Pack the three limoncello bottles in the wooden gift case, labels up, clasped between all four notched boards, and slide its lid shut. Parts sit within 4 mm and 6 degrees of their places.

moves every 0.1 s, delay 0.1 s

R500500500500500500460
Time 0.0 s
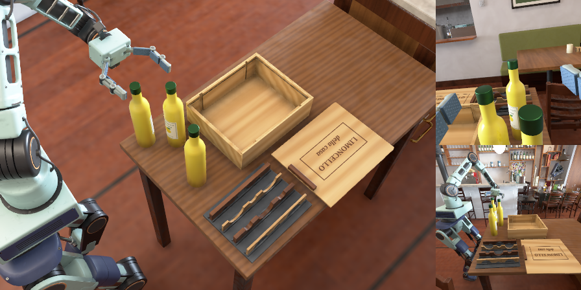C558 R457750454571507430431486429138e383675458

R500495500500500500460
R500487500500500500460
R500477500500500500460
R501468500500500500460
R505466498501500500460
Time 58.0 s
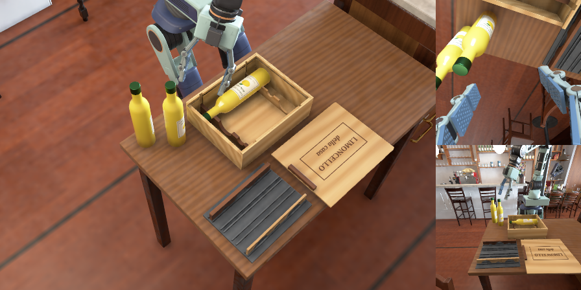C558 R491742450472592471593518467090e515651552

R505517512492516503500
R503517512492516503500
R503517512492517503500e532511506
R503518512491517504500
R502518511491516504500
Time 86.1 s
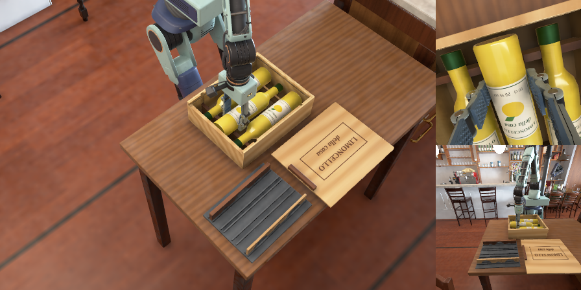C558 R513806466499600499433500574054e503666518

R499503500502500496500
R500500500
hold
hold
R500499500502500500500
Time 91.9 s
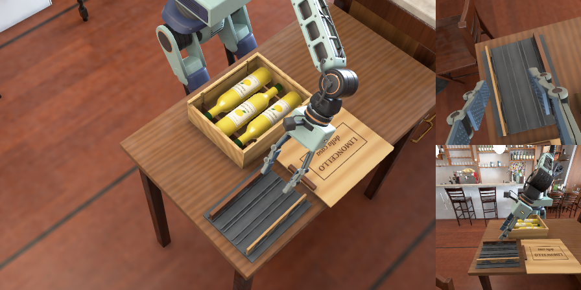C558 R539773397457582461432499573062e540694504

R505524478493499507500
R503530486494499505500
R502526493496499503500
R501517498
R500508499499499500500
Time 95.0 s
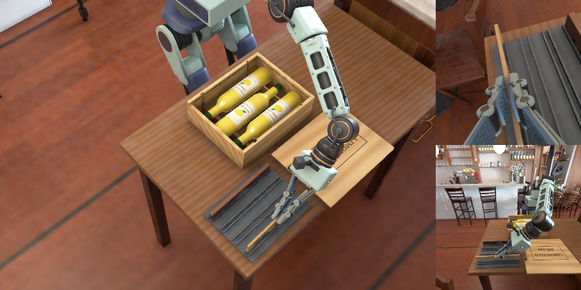C558 R542799386449570450431501572005e548720498

R500461509500505500500
R501465518501509500500
R500472527501513501500
R500480535500517501500
R501487541500519501500
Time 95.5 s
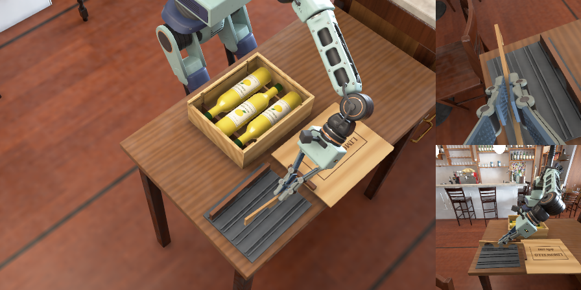C558 R542783396442571459443501582005e549710502

R501492543501520501500
R501495544501520500500
R500495544500519500500
R500495544500519500500
R500495544501520500500
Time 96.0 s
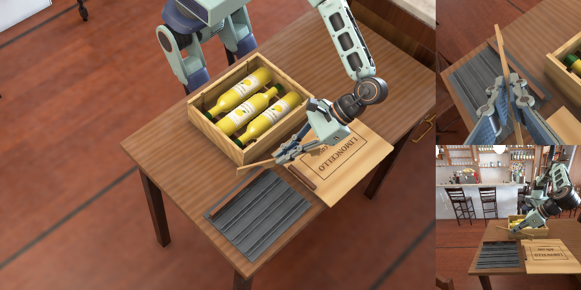C558 R542778419432571481474501597005e554704508

R501495545501520500500
R501495544501520501500
R502495544501520501500
R502495544501520500500
R501495544501519500500
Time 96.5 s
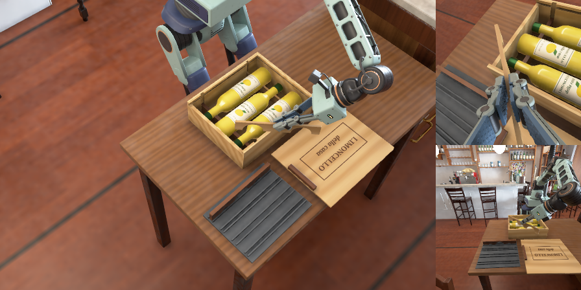C558 R543776443429570507511501599005e556698512

R501495544501519500500
R502495544501520500500
R501495543500520500500e499484511
R501495544500520500500
R502496544501519500500
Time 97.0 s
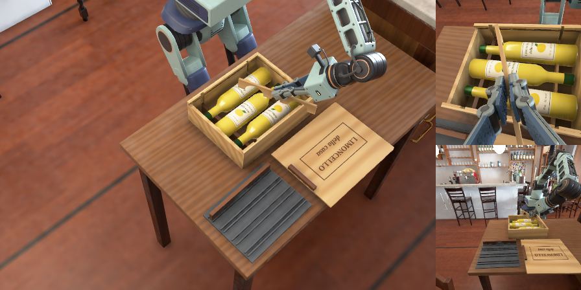C558 R543773467437571531545501589005e555689518

R502498543501519500500
R502505540501518500500
R502513535501515500500
R501521524500511500500
R500526515500508500500
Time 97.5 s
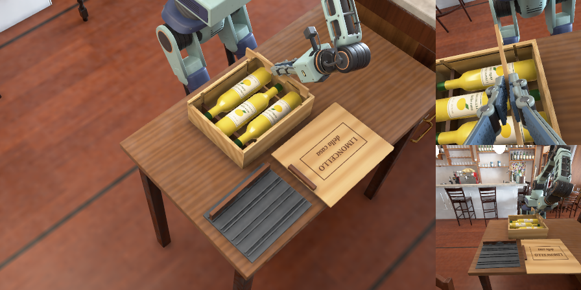C558 R544776489450571549570500571005e553680524

R500523508
R500518503
R501509501
hold
hold
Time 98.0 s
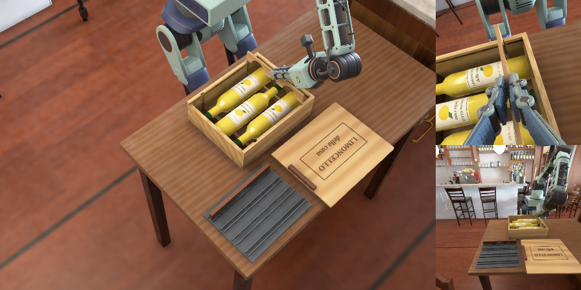C558 R545785492452571552574500567005e554683522

hold
R499502500499501499500
R499503500498501498500
R499504500
R500504499
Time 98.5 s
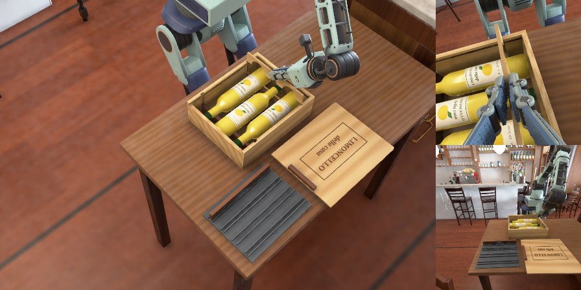C558 R544786492454573551574500567005e554682522

R501504500
R501503501
R500502502
R499502501
R498502500
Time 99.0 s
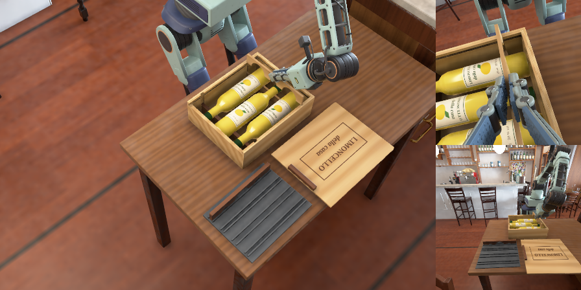C558 R544788492454573551574500567005e554683522

R499503499501500501500
hold
R501503500501500501500
R501504500
R501504499
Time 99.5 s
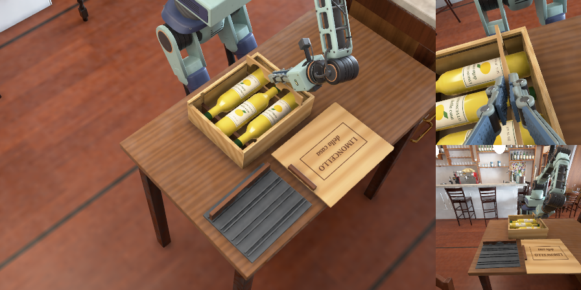C558 R544789492453571552574500567005e555685521

R500502499
R500501500
hold
hold
R500507500500500501500
R500514500501500501500
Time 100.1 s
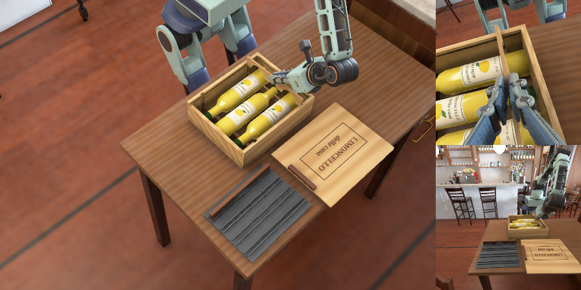C558 R544790492453571552574500567005e555687520

R500519500
R499521500
R499517500
R500510500
R500505500
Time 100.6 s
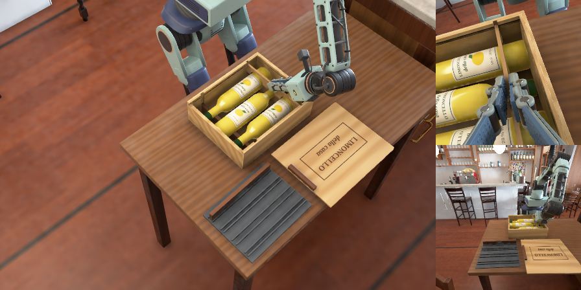C558 R544799492452570553574500567005e557692517

hold
hold
R500500500500500500519
hold
hold
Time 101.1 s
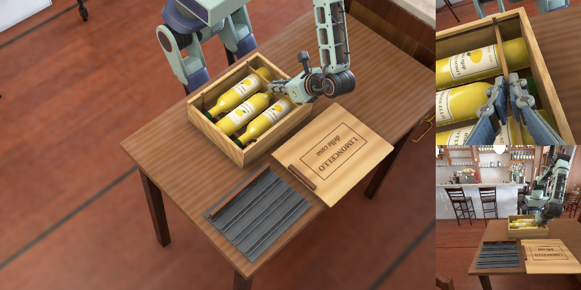C558 R544800492452570553574500567014e557693517

hold
R500499500
R500493500
R500484500
R500474500
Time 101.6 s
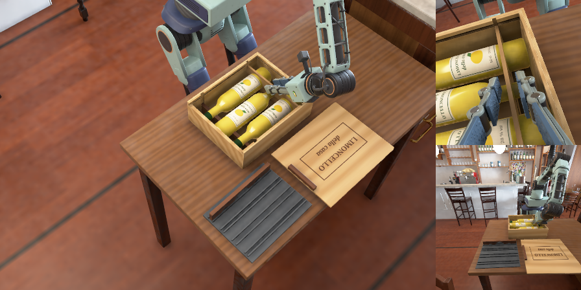C558 R544799492452570553574500567025e557692517

R500466499
R499462497500498500500e495481513
R497463493500496500500
R494469486500492501500
R491476478500488501500
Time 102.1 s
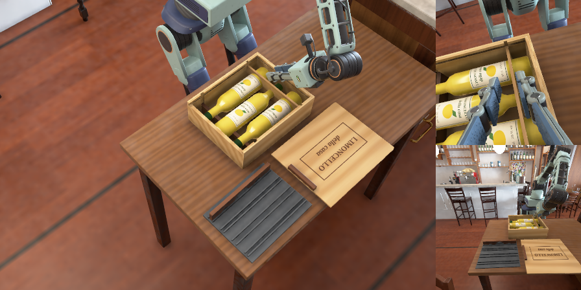C558 R544781490451571551572500569025e554682523

R488486471501485500500
R486495466501483500500
R484501464500482500500
R484503463500481500500
R485504464500481500500
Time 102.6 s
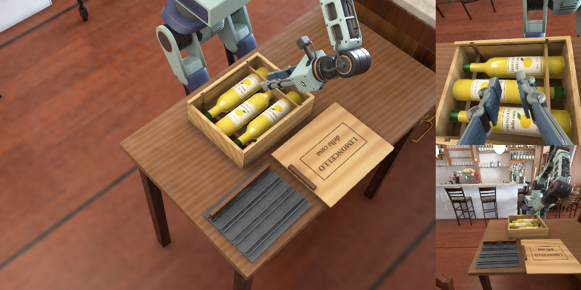C558 R537774474439570536550500587025e552683521

R485505462499481500500
R485504462499481500500
R485504463499481500500
R486504463499481500500
R485504463500481500500
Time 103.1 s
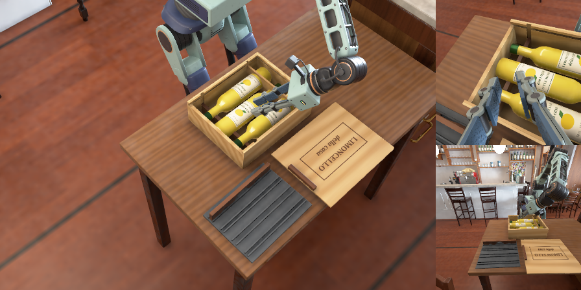C558 R529776454430570512517500599025e551685518

R485504463500481500500
R485504463499481499500
R486504463499481499500
R485503464499481500500
R485504463499480500500
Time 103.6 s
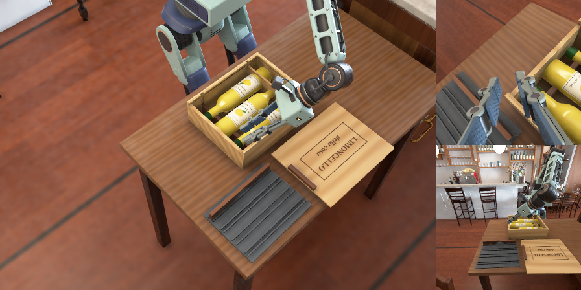C558 R521778433430571488482499598025e548685515

R485504463499481499500
R486504463500481499500
R486506464500481500500
R487512467499482500500
R489519471499483499500
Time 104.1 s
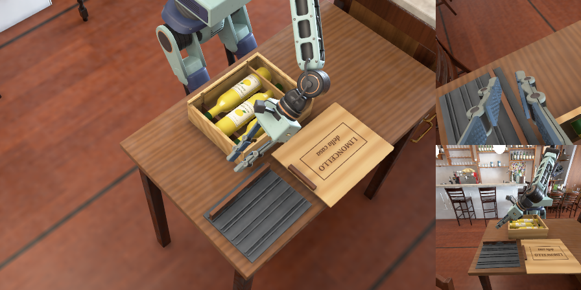C558 R513781413439571464448499586025e542685511

R491527478499487499500
R495531486499491499500
R498526493499495500500
R499518498500497500500
R500509500
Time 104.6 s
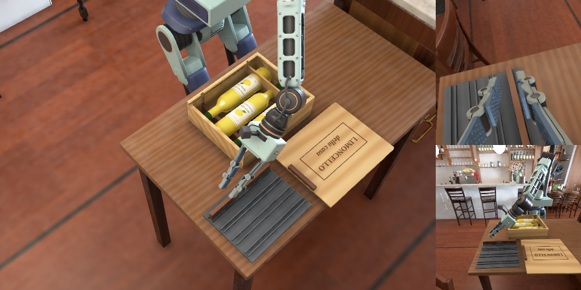C558 R509795402448571452431499573025e540692505

hold
hold
hold
R500508500
R501516501499501500500
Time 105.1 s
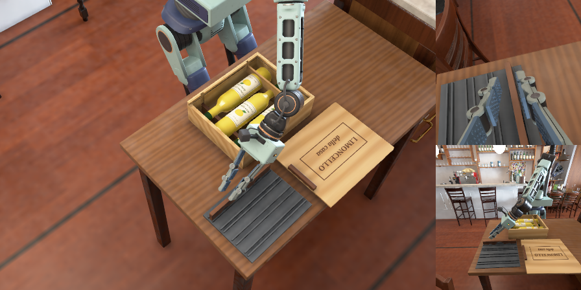C558 R509797402449571451431500572025e540692505

R501522501
R501523500
R499521500
R499515500
R500508500
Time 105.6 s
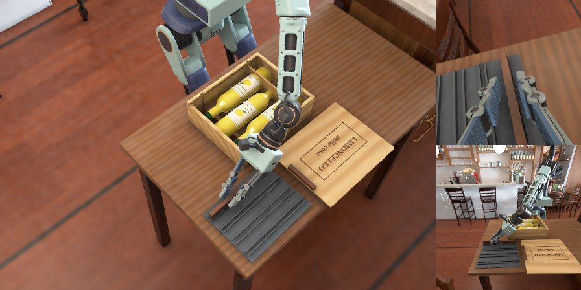C558 R509809402448570451431500573025e544701502

hold
hold
hold
R500500500500500500475
hold
hold
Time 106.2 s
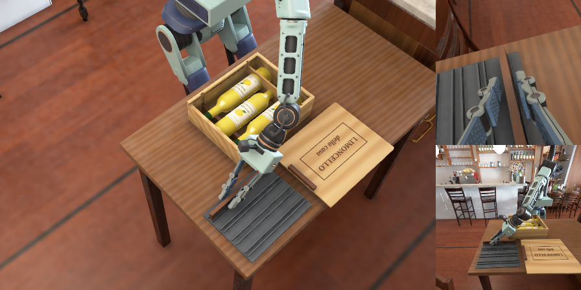C558 R509809402449570451431500573023e544702502

hold
hold
hold
R500496500
R500490500
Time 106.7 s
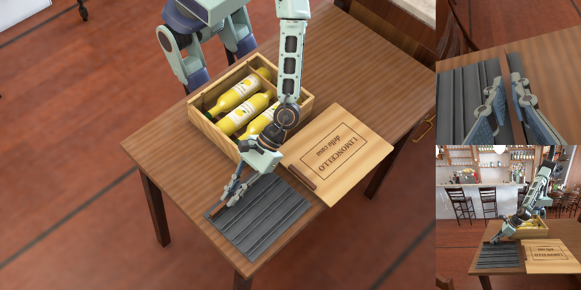C558 R509809402449570451431500573010e544701502

R500481500
R500472500
R500465501500498499500
R500462503500496500500
R500462504500492500500
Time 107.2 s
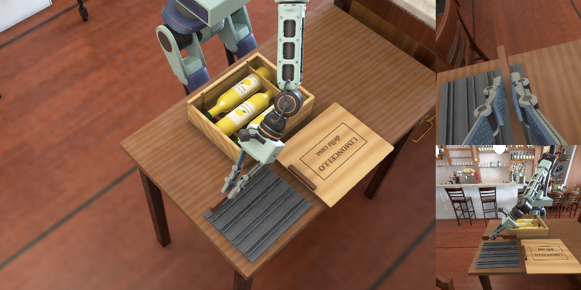C558 R509795403450571450429501571010e541693505

R501464506501487500500
R501466509501483500500
R501467511500482500500
R502469513500482500500
R503470515500482500500
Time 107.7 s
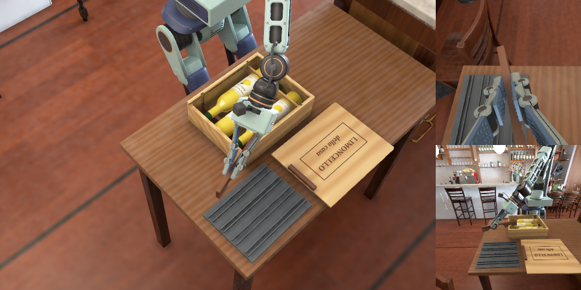C558 R510775408468571437411500545010e533670520

R503471517500481500500
R503474519501482500500
R503476522501482500500
R502479525500482500500
R503485528500481500500
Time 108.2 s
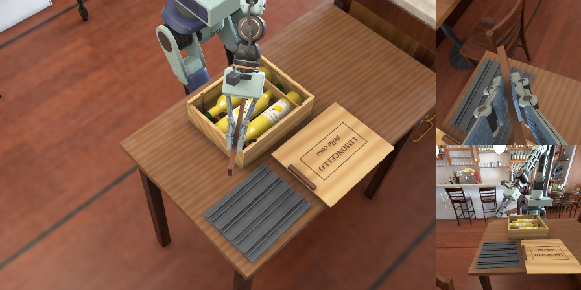C558 R511761418489571430401500515010e522658533

R504492531501481500500
R503498533501482500500
R503504534500482500500
R504510533500481500500
R503515531501481500500
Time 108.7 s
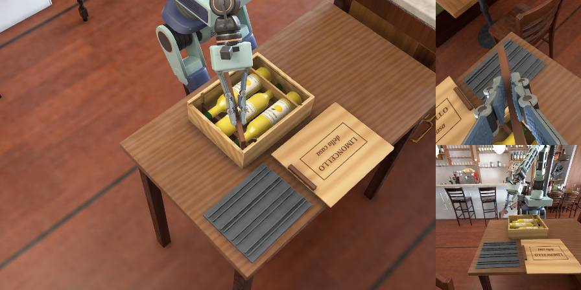C558 R513759435514570430402500480010e512650547

R502519528501482500500
R503522525501482500500
R503525522501482500500
R502528519501482500500
R501530514500484500500
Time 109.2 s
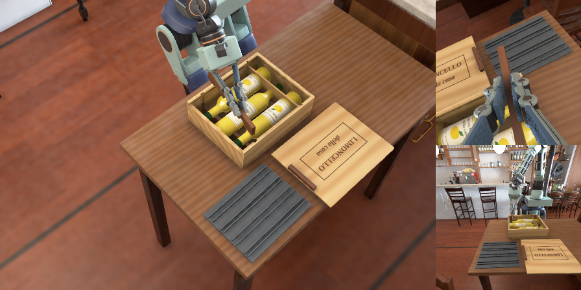C558 R515770450537571440415500447010e509651544

R501532510500487500500
R501529506501491500500
R500521502
R500512501500499501500
hold
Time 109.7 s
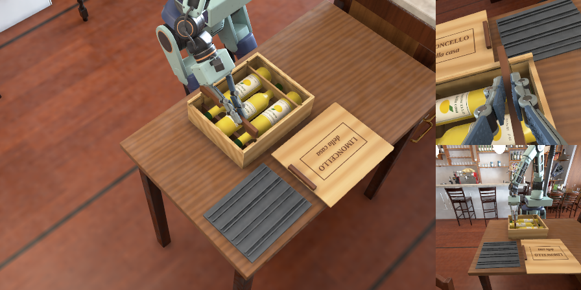C558 R515785454547571448426500433010e510659527

R500501500
hold
hold
R500503500
R500506500501500501500
R500506500
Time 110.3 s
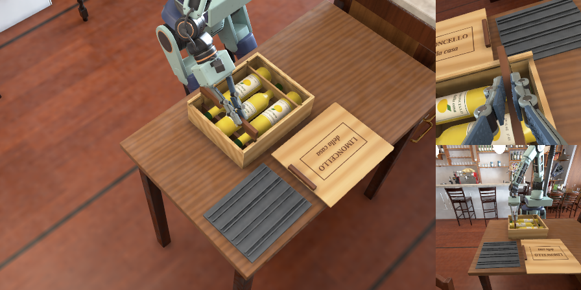C558 R515786454547572448426500433010e510660526

R500505500
R500503500500501501500
R501502501
R501502500500500500500
R500503498
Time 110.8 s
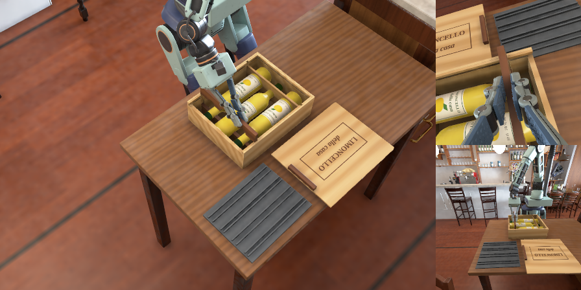C558 R516788454545573448425499434010e511661524

hold
R499501499499500499500
R500501500
R500502501499500499500
R500504501
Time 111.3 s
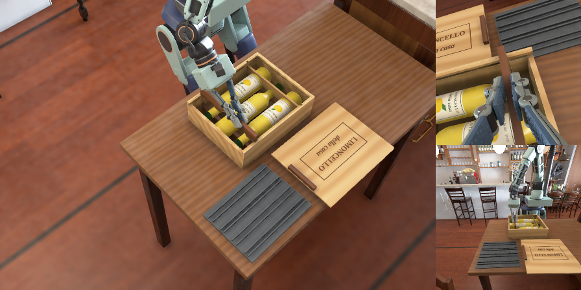C558 R515789454546572448426500433010e510662523

R499505501499500499500
hold
hold
hold
R500507500
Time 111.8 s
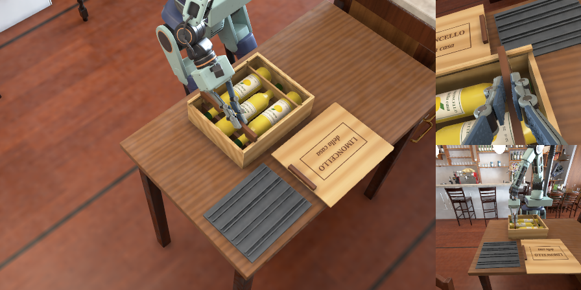C558 R515791454547570447426500433010e510663521

R500515500499500500500
R500520500
R499520501
R499516501e497511487
R500510500
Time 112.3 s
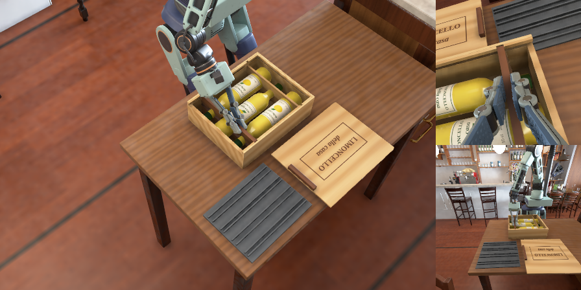C558 R515798454547570446426499433010e511669514

R500505500
hold
hold
R500501500500500500514
hold
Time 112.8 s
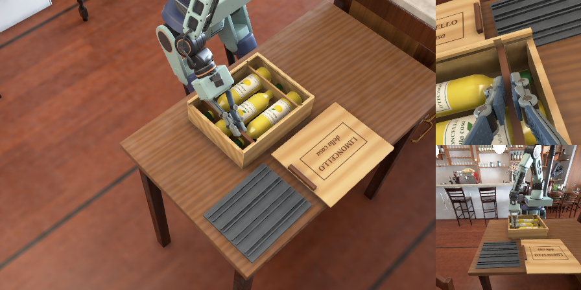C558 R515801454547570446426499433011e510671512

hold
hold
hold
hold
R500496500
R500489500
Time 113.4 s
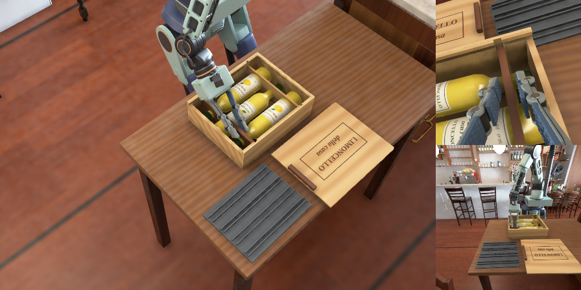C558 R515801454547570446426499433025e510671511

R500480501
R500472500
R499470500501501500500
R498473499503503500500
R496478497504507499500
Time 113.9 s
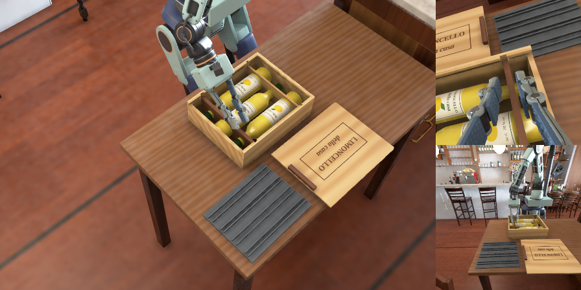C558 R515788454546570446425500434025e509663522

R493484496506511499500
R490490495508514499500
R488493494509515499500
R486497493510515499500
R486500493510516499500
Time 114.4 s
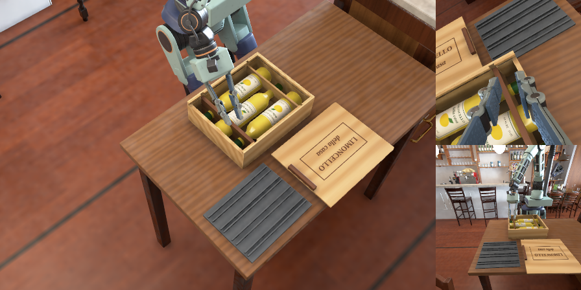C558 R509781451534578448410510457025e509655533

R485501493509516499500
R485502494509516499500
R485502496509516499500
R485502497509516499500
R484502500510516499500
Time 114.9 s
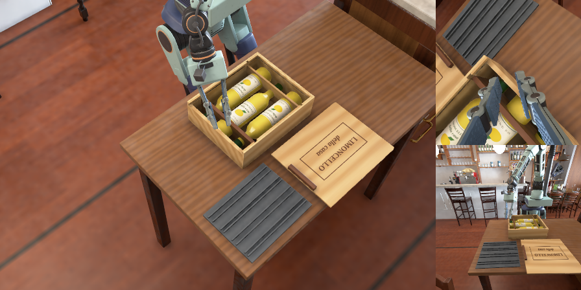C558 R501782448521586454402517488025e512656533

R484503502510516499500
R486504506510516499500
R488503509509516499500
R490503511509516499500
R492503513509516499500
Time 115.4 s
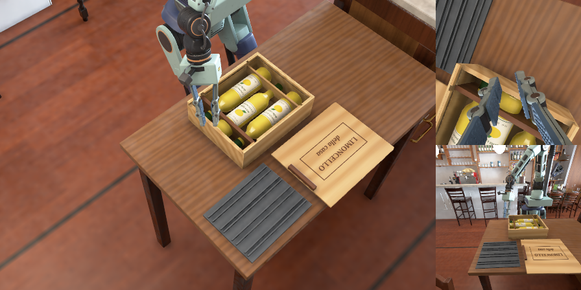C558 R494784451511593464403518517025e517658531

R495503515510516499500
R497503516510516500500
R499502516510515500500
R500502516510516499500
R501502515509516499500
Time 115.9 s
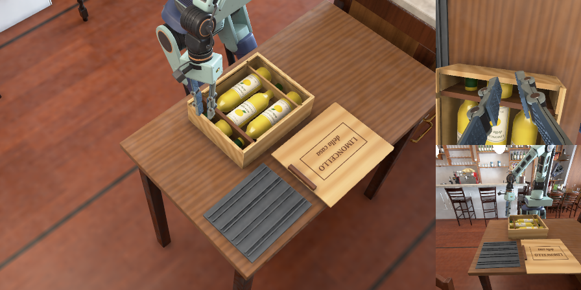C558 R491785460504598480413513548025e526660530

R501503516509515499500
R502504516509514499500
R502506515508513499500
R501508513506510499500
R501510510504506500500
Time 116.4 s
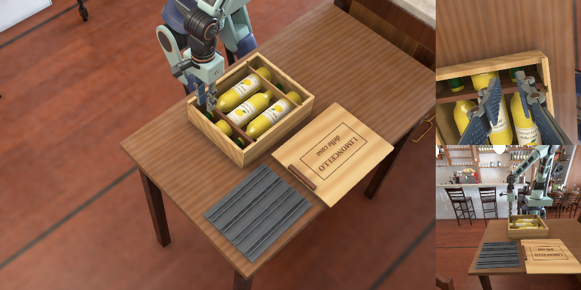C558 R492787468502600495430506571025e534665528

R501509506503503500500
R501505502
hold
hold
R500507500499500500511
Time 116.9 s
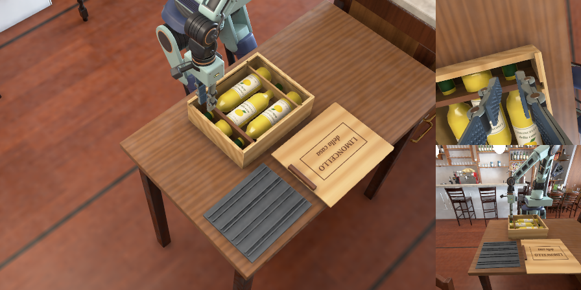C558 R492790470502600498433503574025e536667526

R500516501
R500524501500501500500
R500528500
R500525500
R500519500
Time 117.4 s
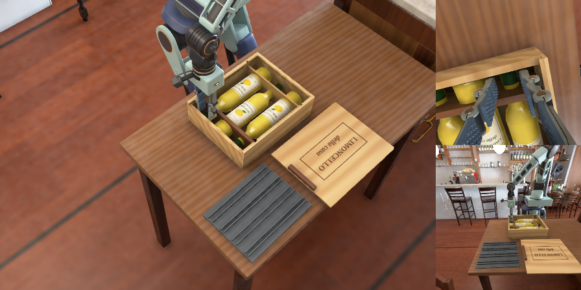C558 R492801471502600498433503574036e535671520

R500515500
R500512500
R500506500
hold
hold
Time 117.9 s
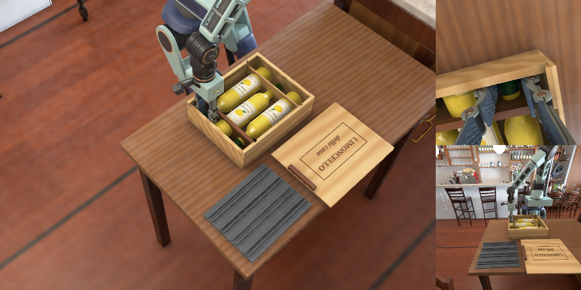C558 R492807471502600497433504574036e535675516

R500500500
R500500500500500500464
hold
hold
hold
hold
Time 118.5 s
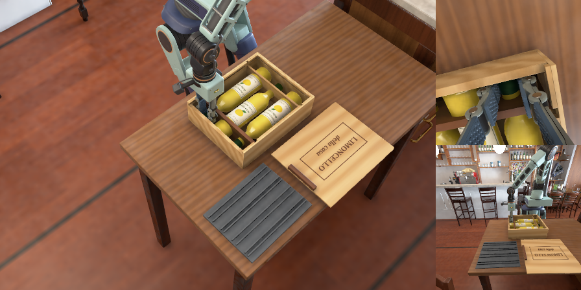C558 R493807471502600497433504574028e535675516

hold
hold
R500500500502500501500
R500500499503500503500
R500500499503500503500
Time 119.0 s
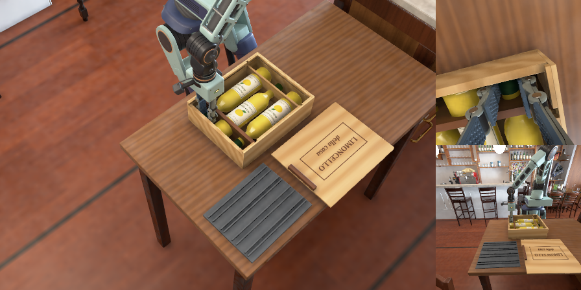C558 R493807471501600499433501575027e537676516

R499500499503499503500
hold
hold
hold
R499500500500500500510
